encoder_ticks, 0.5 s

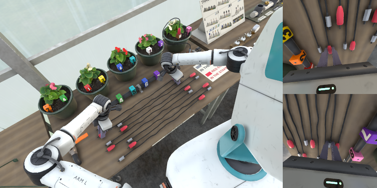R joints 86 16 -103 65 -103 89 -49, 574 -186 15, 6 -34 -94, 99 17 0, 13. L joints 98 47 -119 95 -97 84 -31, 463 356 15, -6 34 -94, -98 -18 0, 17. Torso joints 378. Base. Camera 72 192 813, 54 -14 -83, -41 -90 -12
3030,2228,881,2785,878,3063,1493,13,3164,2578,697,3132,942,3005,1701,17,378,0,0,2048

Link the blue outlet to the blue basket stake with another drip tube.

3075,2336,982,2872,965,3040,1515,0,3268,2685,768,3168,1034,2991,1687,0,378,0,0,2048
